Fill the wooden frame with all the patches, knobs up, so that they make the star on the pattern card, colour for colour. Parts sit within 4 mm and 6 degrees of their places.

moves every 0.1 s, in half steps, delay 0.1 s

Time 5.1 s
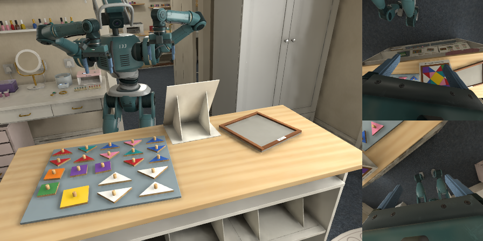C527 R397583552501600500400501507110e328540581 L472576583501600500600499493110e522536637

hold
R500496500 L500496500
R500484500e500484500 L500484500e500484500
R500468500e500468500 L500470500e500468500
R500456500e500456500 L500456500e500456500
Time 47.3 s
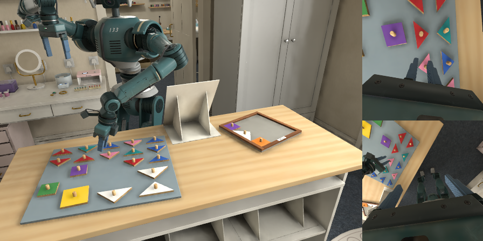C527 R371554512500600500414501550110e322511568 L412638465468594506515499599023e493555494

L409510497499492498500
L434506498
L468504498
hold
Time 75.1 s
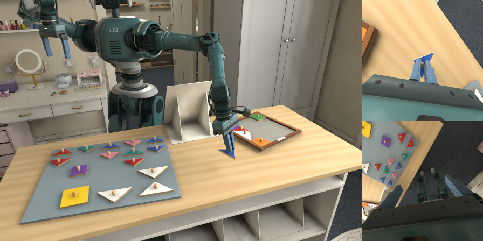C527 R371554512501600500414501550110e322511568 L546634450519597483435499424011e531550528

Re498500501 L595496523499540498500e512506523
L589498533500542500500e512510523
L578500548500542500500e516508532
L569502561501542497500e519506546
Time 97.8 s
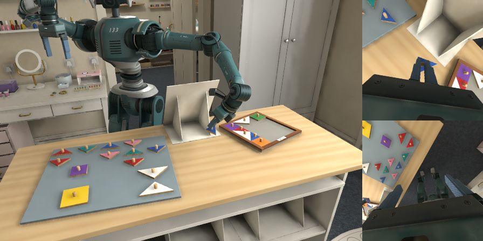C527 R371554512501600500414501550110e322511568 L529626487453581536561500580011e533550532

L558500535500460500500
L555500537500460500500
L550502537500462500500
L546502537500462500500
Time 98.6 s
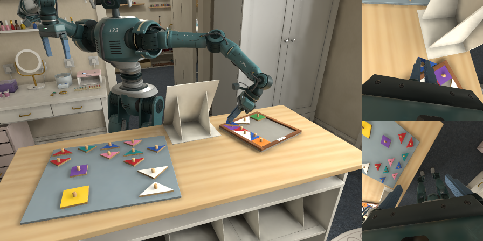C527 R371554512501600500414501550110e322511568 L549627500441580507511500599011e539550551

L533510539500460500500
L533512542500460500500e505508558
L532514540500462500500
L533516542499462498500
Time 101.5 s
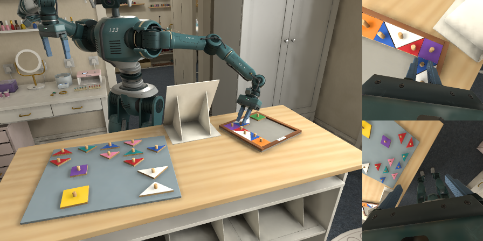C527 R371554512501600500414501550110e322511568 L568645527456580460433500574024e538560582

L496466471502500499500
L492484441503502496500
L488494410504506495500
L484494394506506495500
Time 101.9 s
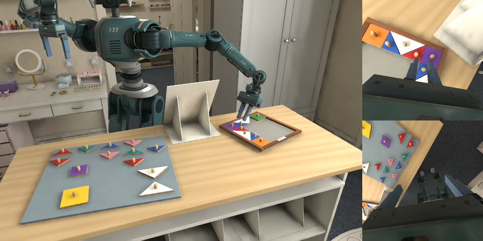C527 R371554513501600500414501550110e322511568 L567639524456581460433500574024e539554580

L478492386505504493500
L477492388506504490500
L474494392507504492500
L469494390507504492500
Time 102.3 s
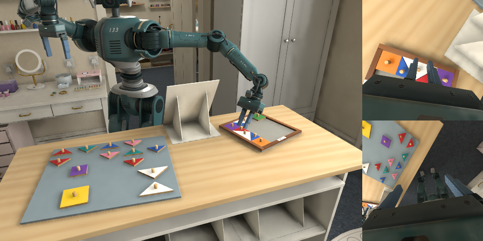C527 R371554512501600500414501550110e322511568 L563637499459585466436500577024e540552564

L464492390506502490500
L460492395506502490500
L452492397506500490500
L445494400506498490500
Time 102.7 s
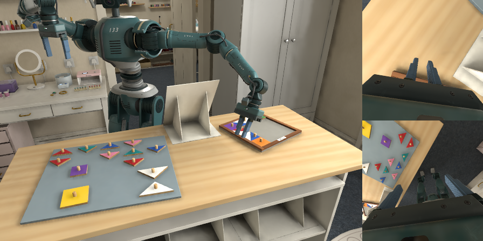C527 R371554512500600500414501550110e322511568 L556636477464589472438499578024e538551546

L435494408506496490500
L426494417508494489500
L417494426508492489500
L408496435506490490500
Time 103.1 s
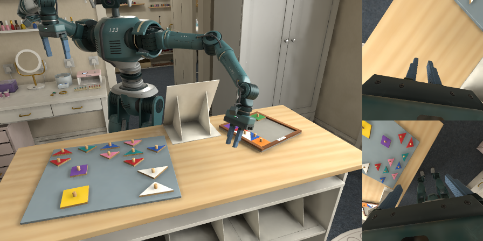C527 R371554512500600500414501550110e322511568 L545635459470592476436499577024e533550533

L401496447507486492500
L394498460505484493500
L391498471506480495500
L389498480504478495500
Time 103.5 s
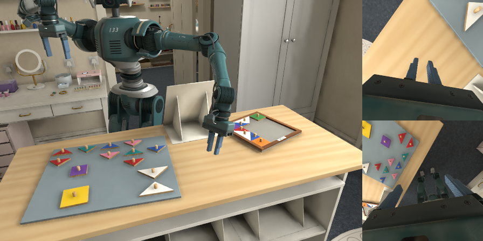C527 R371554512500600500414501550110e322511568 L522634446480596480429500570024e530550526

L386500488505478497500
L385502494504476498500
L383502499504474498500
L385502503502474499500
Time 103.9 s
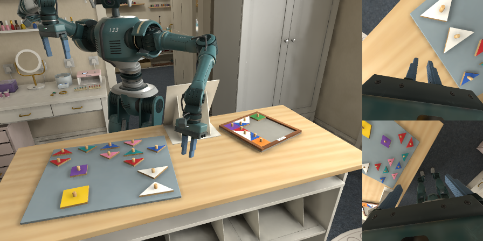C527 R371554512501600500414501550110e322511568 L499634443486597481419500558024e526551520

L384502505503474501500e467500458
L385504507503472501500e461498455
L386504509500472500500e457500455
L385506512500472500500e448502450
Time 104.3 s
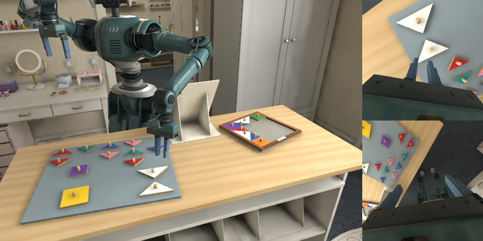C527 R371554512500600500414501550110e322511568 L475634444491598480409500542024e519551512

L386504511501470502500e441502450
L385504512501470502500e434506450
L387506513498470501500
L386506513498470501500
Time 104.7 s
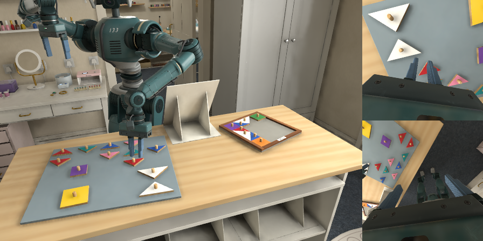C527 R371554512501600500414501550110e322511568 L451635446495598479403500522024e507552502

L386506513498470501500
L386506513498470501500
L388508514496468502500e402510467
L388506514496468500500e396506472
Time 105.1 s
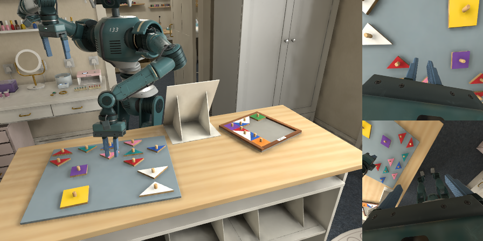C527 R371554512500600500414501550110e322511568 L427636449500597476400500501024e490555493

L387506515497470499500
L387506515497470499500
L387506517497468499500
L388508519496468500500
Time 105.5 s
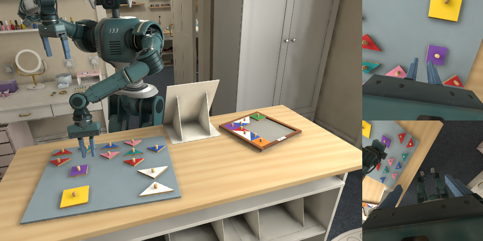C527 R371554512501600500414501550110e323512568 L404638452506597475402501479024e467558488

L387508522496470500500
L391506520496472500500
L410506517497476499500
L435504513497482499500
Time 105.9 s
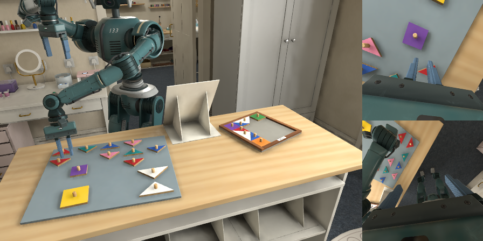C527 R371554512500600500414501550110e323512568 L381639456512596475410501457024e442562492

L468502507
L490500503
L499500498500500500500
hold
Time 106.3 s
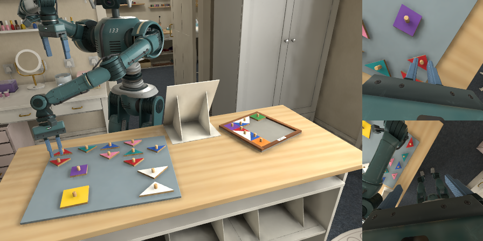C527 R371554512501600500414501550110e323512568 L372640458515596475413501450024e431564496

L500500500
L502502499
L502514499
L500526500
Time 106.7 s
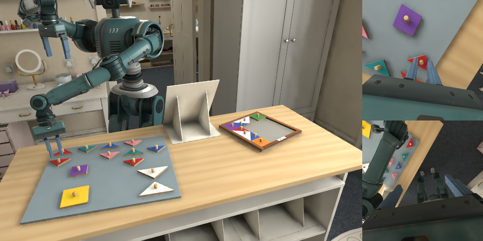C527 R371554512501600500414501550110e322512568 L372640458515596475413501450024e431564496

L498528501
L500522500500500500476
hold
L500502500
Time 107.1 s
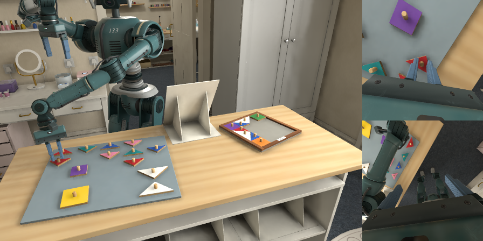C527 R371554512501600500414501550110e322512568 L372645458515596475413501450018e429567498

hold
L499492498
L499470498
L500450500
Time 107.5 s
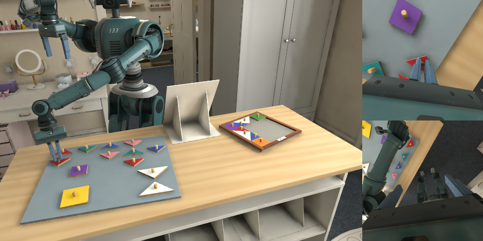C527 R371554512501600500414501550110e322512568 L372645458515596475413501450010e429567498

L501460502
hold
L500500500
hold
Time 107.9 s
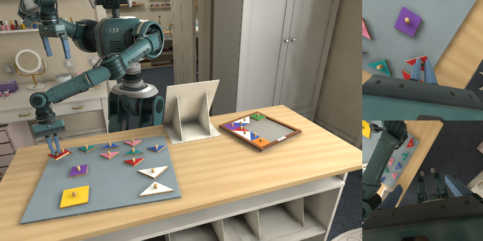C527 R371554512501600500414501550110e322512568 L372638458515596475413501450010e432563496

L504500498500498500500
L530500493500492500500
L561498487500486500500
L591496480500478500500
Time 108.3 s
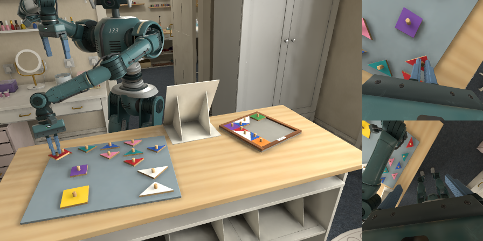C527 R371554512501600500414501550110e322512568 L374638457516596476414501448010e433563495

L605496478500474500500
L614496478500474500500e589482477
L617496478502472499500
L615496479503472501500
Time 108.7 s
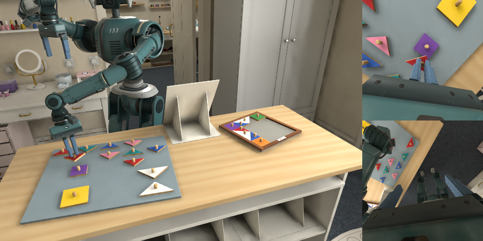C527 R371554512501600500414501550110e322511568 L395637453519596478424500435010e451560490

L616498481502472499500
L614496482500474500500
L615496484500474500500
L618494485500474500500
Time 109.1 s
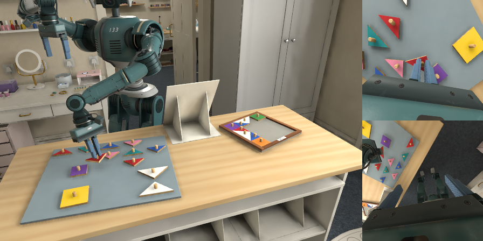C527 R371554512501600500414501550110e322511568 L419636449523596483438500421010e470558489

L614496487500474500500
L614496487500474500500
L616496490501474497500
L617496492501476497500e567486526
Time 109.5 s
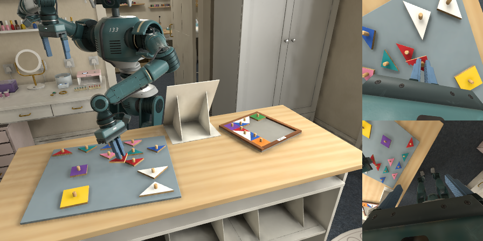C527 R371554512501600500414501550110e322511568 L443635446525596487455500411010e488556492

L617496492500476500500e563486526
L615496493500476500500
L614498495500476500500
L615496497500478500500
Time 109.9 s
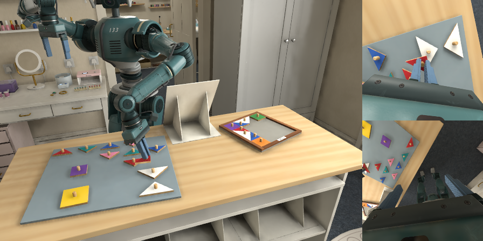C527 R371554512501600500414501550110e322511568 L467635445527596492471500404010e501554498

L616496499499478498500
L617496501499480498500
L615496502499480498500
L619496504500482500500
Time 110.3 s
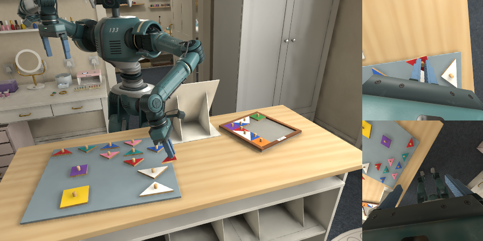C527 R371554512501600500414501550110e322511568 L491634444528596496486500401010e512553506

L615498506500484500500
L613498510500484500500
L615498513499486498500
L615498518499488498500
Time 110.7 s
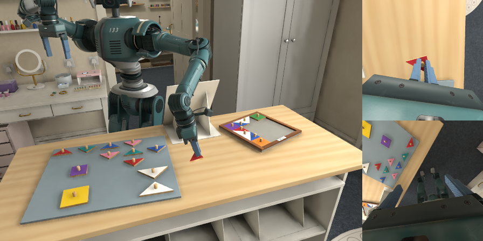C527 R371554512501600500414501550110e322511568 L512634445528596500497500400010e519553512

L616500520500490500500
L614500525500490500500
L610500531500492500500
L607500542499494498500
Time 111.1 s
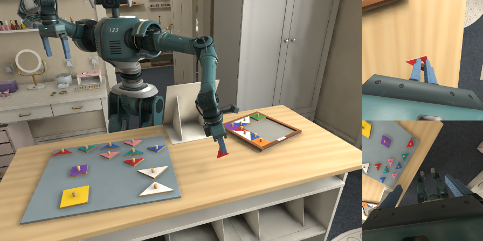C527 R371554512501600500414501550110e322511568 L539634450528596502507500400010e524552518

L602500551501496497500
L596502561
L590504571500498500500
Re500500500 L580504583e532488558
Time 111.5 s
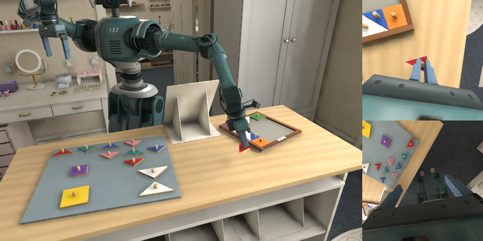C527 R371554512501600500414501550110e322511568 L561634460529596504510501401010e529551525

L571504592e533486569
L559506598e531482574
L551506604e528480578
L544504608e524478582
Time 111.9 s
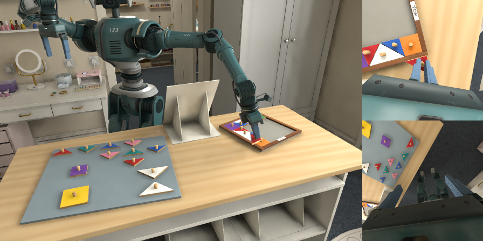C527 R371554512501600500414501550110e322511568 L576635478528596503511500401010e536547538

L535504608501498502500e519480580
L530504612e512476581
L525506611e508480581
L522504614
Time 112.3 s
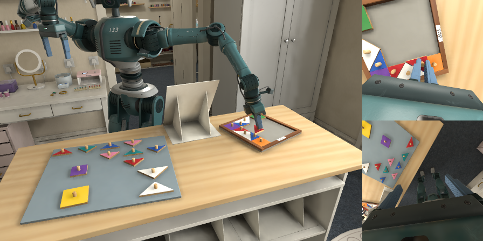C527 R371554512501600500414501550110e322511568 L584637501528596504512500401010e540543555

L516504615
L513504614
L510506612e491486579
L506504591
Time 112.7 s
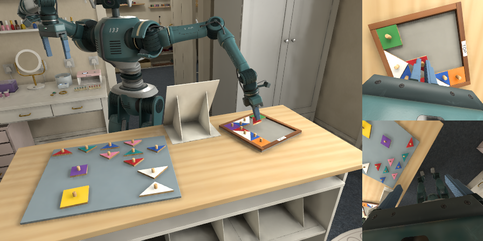C527 R371554512501600500414501550110e322511568 L587638525528596504512500401010e540538572

L503504568
L502502535
hold
L500500500
